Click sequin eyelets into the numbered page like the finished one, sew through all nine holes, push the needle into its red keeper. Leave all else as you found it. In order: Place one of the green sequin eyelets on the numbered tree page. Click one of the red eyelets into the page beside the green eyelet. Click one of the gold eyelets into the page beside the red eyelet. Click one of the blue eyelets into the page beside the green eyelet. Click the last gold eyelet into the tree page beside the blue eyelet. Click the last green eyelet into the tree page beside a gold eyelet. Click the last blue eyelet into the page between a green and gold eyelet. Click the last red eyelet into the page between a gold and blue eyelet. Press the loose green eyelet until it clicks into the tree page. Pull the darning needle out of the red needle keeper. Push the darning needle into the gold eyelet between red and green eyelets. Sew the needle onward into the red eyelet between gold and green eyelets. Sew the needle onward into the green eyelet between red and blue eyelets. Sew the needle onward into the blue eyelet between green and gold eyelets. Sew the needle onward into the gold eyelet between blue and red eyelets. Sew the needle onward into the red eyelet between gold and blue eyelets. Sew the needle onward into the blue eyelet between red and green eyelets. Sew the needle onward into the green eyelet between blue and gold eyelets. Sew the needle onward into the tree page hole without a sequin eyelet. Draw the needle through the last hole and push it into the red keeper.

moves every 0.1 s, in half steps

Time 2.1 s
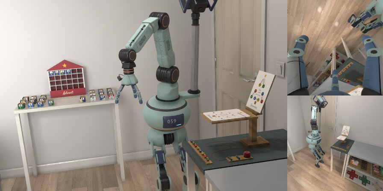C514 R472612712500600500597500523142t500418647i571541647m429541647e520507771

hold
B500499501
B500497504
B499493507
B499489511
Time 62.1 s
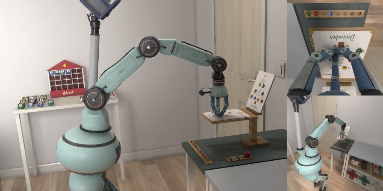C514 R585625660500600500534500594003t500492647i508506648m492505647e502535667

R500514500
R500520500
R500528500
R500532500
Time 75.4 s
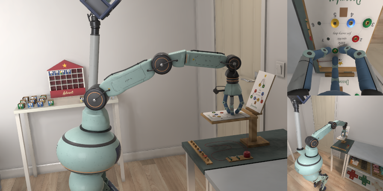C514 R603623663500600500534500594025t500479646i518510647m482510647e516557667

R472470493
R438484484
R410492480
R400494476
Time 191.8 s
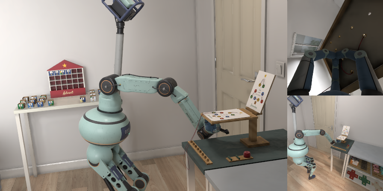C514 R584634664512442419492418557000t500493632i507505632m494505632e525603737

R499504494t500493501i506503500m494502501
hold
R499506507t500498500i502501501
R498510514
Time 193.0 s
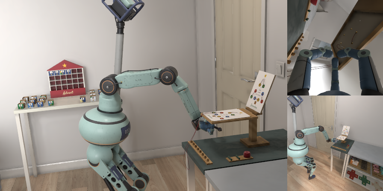C514 R581645684514474404497403526014t500485633i513507633m487507633e529586752

R490472549546502504500
R492460540547502506500
R495446525547502506500
R498436512547502506500
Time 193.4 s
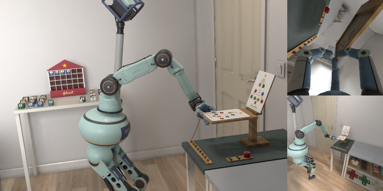C514 R579638693514508401501400492015t500485633i513507633m487508633e522560760

R500428503547502506500
R501428496546502507500
R503432490546500507500
R505442481546498507500
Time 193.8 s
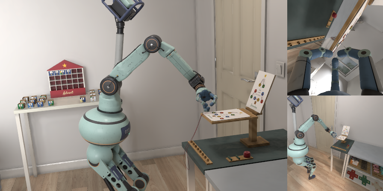C514 R579624693512543410507410458015t500485633i513507633m487508633e507538760

R508452465547496506500
R509468452545494506500
R511480446539494506500
R511488452533494507500
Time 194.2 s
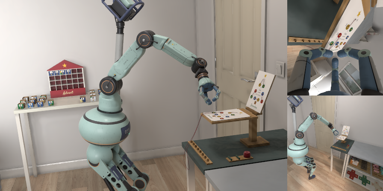C514 R581616684513570429513428431015t500485633i513507633m487508633e500533753

R508492465525494505500
R504496480514496502500
R501498493507498501500
R500500497
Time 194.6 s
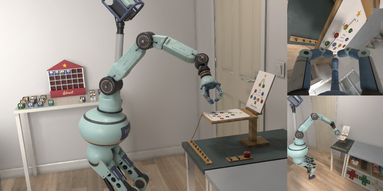C514 R583615679513578439516438423015t500485633i513507633m487508633e500534749

hold
hold
hold
hold
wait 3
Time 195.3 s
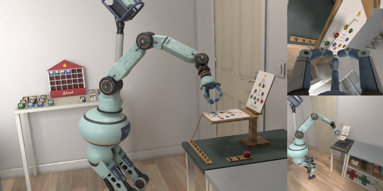C514 R583615679513579440516438423015t500485633i513507633m487508633e500534749

R501504498500504500500
R503508497500510500500
R504508495500512500500
R504508495500512500500
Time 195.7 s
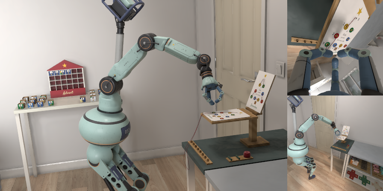C514 R583617678509579439511438422015t500485633i513507633m487508633e502536748

R503508497500510500500
R503508497500510500500
R502508494500512500500
R504512493500510500500
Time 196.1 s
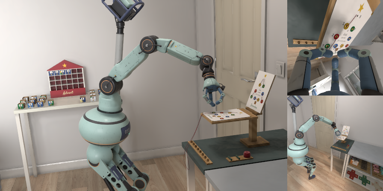C514 R583619677504579439504438421015t500485633i513507633m487508633e505540747

R503514490500506500500
R500516487
R500516487
R500514487
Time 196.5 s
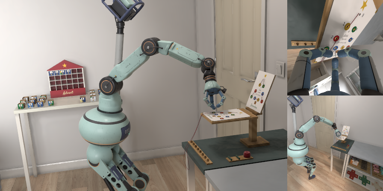C514 R584622674502579439503439421015t500485633i513507633m487508633e507543746

R501514490
R501512493
R501506496
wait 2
Rt500505500i495498500m505497500
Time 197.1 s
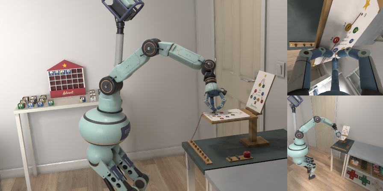C514 R584624673503579439503439421015t500485633i513507633m487508633e508544745

hold
Rt500505500i495497500
Rt500505500i495497500m505497500
Rt500505500i495497500m505497500
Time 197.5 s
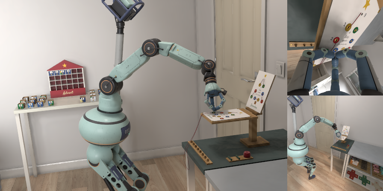C514 R584624673503579439503438421003t500491633i508505633m492505633e508544745

Rt500505500m505497500
Rt500501498i497498497m503499497
Rt500503496i493496493m507496493
Rt500506494i489494490m510494490
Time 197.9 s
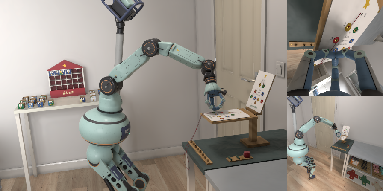C514 R584624673503579439503438421000t500493632i507503633m493503633e508544745

Rm511495491
Rt500507495i489494491
Rm512496492
hold
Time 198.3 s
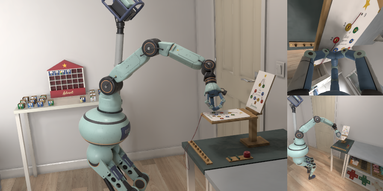C514 R584624673503579439503438421000t500494632i506503632m493502632e508544745

hold
hold
hold
hold
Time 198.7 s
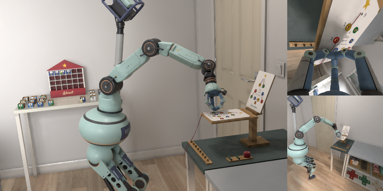C514 R584624673503579439503438421000t500494632i506503632m493502632e508544745

hold
hold
hold
Ri488495491m512497491
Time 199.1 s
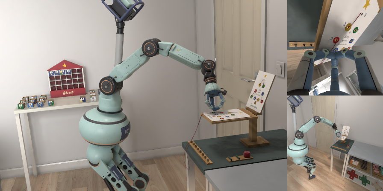C514 R584624673503579439503438421000t500494632i506503632m493502632e508544745

hold
hold
hold
hold
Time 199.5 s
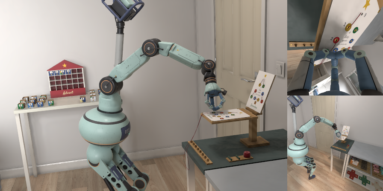C514 R584624673503579439503438421000t500494632i506503632m493502632e508544745

hold
Rm513498491
hold
hold
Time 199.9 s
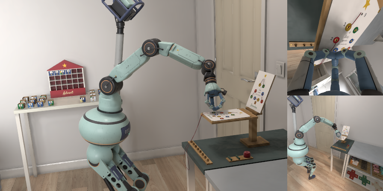C514 R584624673503579439503438421000t500494632i506504632m494504632e508544745

hold
R500500500
hold
hold
Rt500506496m511496493
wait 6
R500498503
R499496504
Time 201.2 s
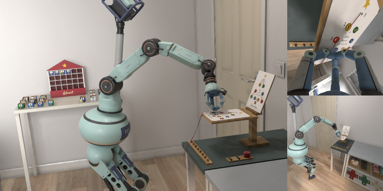C514 R584624673503579439503438421000t500494632i506504633m495504632e507544745

R499492507
R499488510
R501482514
R497476519500500503500
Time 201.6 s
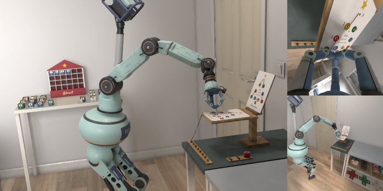C514 R584622675503579438503438421000t500494632i506504633m495504632e507542746

R481468526506494508500
R460466532517486514500
R441480521527478517500
R433500509534470518500
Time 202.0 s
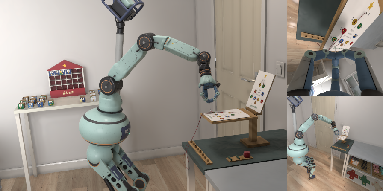C514 R576616681501585448517448416000t500494632i506504632m495504632e500535748

R434506504537466515500
R435504506537462512500
R438500508535460505500
R444494511533458499500m510495493
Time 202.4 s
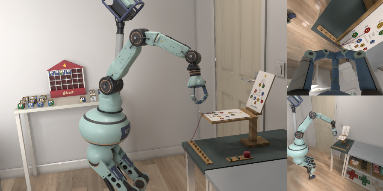C514 R561617683505596473545474415000t500494632i506504633m495504632e489527745

R453488510526456491500
R457482508523456485500
R461476506518458479500
R468470504512458473500
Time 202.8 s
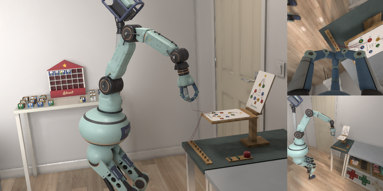C514 R552613685521597493568480430000t500494632i506504633m495504632e479521745

R472464500502458470500
R473458495496460468500
R471454488490464465500
R470452480485468464500
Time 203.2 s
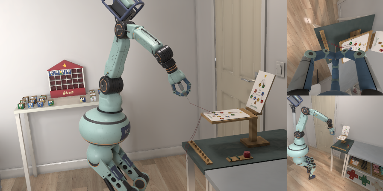C514 R546604684545589500579460453000t500494632i506504633m495504632e469516749

R463450472479472466500
R456450463473474467500
R440448447472474468500
R425450434473476470500
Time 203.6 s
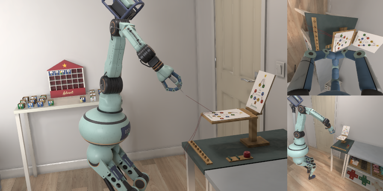C514 R536592675566575497573435478000t500494632i506504633m495504632e461513751

R410460430482480475500
R399470431490480481500
R388476438496482483500
R380478447498484483500
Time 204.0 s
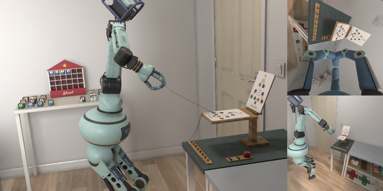C514 R515584660578563501563422495000t500494632i506504633m495504632e457515742

R376476459500484482500
R376476467500486482500
R374478473498490483500
R373480480497494485500
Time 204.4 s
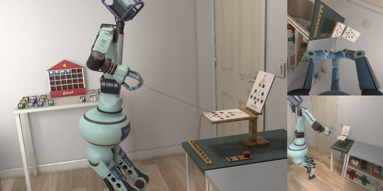C514 R487578652585552509552414501000t500494632i506504633m495504632e447519729

R371484486496498486500m509494493
R371490489496502489500
R371496492498508493500
R368502496499514494500
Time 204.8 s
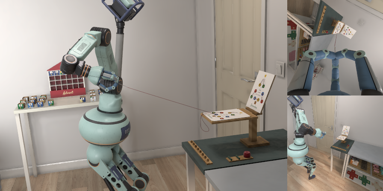C514 R458575650590544505544410503000t500494632i506504633m495504632e434522724

R368506502501516496500
R370508509501516498500
R371508514501518498500
R373508521500518497500
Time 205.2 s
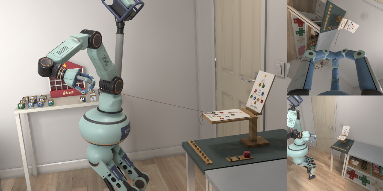C514 R429577651591542494542409497000t500494632i506504633m495504632e420525723

R373510527500518497500
R373514530500518497500
R377520532500518500500
R378526534500518500500
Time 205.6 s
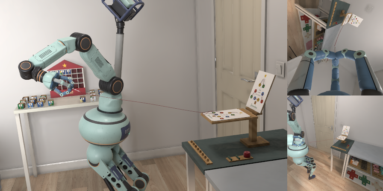C514 R400580657590540481539408492000t500494632i506504633m495504632e405528726

R381532536500520500500
R390534535502518501500
R434520523500510503500
R479508506499504502500
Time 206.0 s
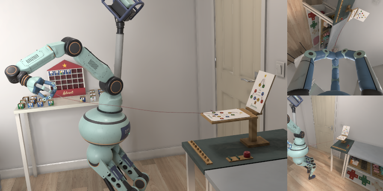C514 R378586664587540470538408487000t500494632i506504633m495504632e392534729

hold
hold
R500498500
hold
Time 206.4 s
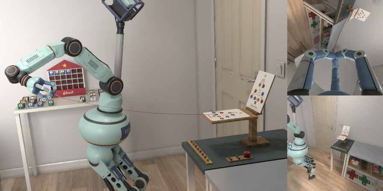C514 R378586663586540470538409487000t500494632i506504633m495504632e392533729

hold
hold
R452518523500508500500
R406534544500516500500
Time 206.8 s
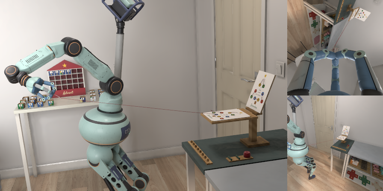C514 R374587665585541468538409486000t500494632i506504633m495504632e390534730

R401536550500516500500
R422528544500514500500
R449520530502510501500
R466514521502506501500
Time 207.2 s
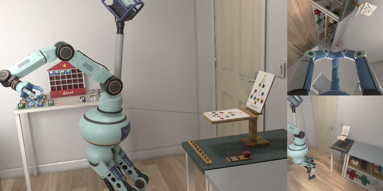C514 R357593674582540459536409482000t500494632i506504633m495504632e379540735

R483508511
R495502503500502500500
hold
hold
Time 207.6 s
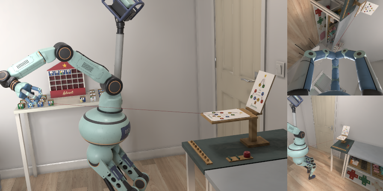C514 R354595675581541458536409481000t500494632i506504633m495504632e378541736

Ri488494490m508493493
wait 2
R511498483500496500500
R528498461498492499500
R550498435498488499500
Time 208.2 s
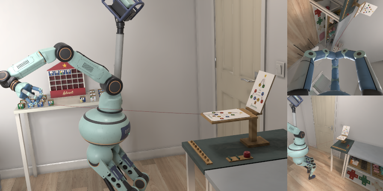C514 R357594672582540460536409482000t500494632i506504633m494503632e379541734

R569496414500486497500
R585494407498482496500
R593494408498482496500
R599496413498482496500
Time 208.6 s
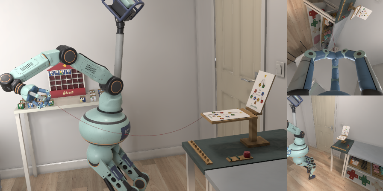C514 R375593653588538471536408488000t500494632i506504633m494503632e386544721

R604496420498482496500
R608494426498482496500
R613494433499482494500
R616498443498482493500
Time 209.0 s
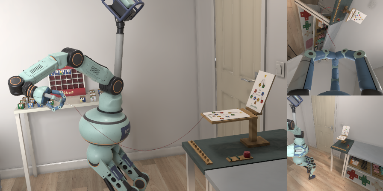C514 R399592636592535484535406494000t500494632i506504633m494503632e397547710

R616502451498482493500
R621506461499482494500
R625510472499482494500
R628514484499484494500
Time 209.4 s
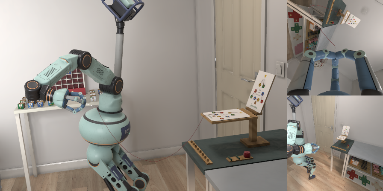C514 R423593629595531496531405498000t500494632i506504633m494503632e409549702

R627518494499484494500
R627522504499484494500
R624524510501484496500
R624524517504484498500
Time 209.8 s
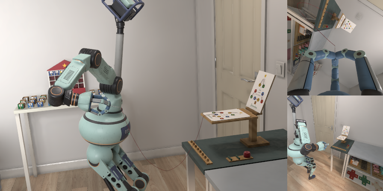C514 R455598629596527510527404502000t500494632i506504633m494503632e424548698

R623526525509486502500
R615530531524488512500
R604534535536490522500
R585532532541494529500
